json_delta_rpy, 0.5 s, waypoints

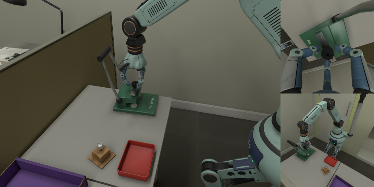R 527 -117 115, 0 -1 -100, 62 -78 1, 44, tips 0 -30 146, 26 15 147, -26 15 147. Base. Camera 325 568 557, 21 -79 -57, -97 -26 0

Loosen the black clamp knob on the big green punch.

{"arm": {"position": {"x": -0.7, "y": 0.1, "z": -0.1}, "rotation": {"roll": 0.5, "pitch": 0.0, "yaw": -68.9}, "grip": 0.22, "thumb": {"thumb_x": 0.0, "thumb_y": 10.0, "thumb_z": 0.0}, "index": {"index_x": -4.0, "index_y": -3.0, "index_z": 0.0}, "middle": {"middle_x": 4.0, "middle_y": -2.0, "middle_z": 0.0}}, "base": {"forward": -0.1, "left": 0.0, "turn_left": 0.0}}
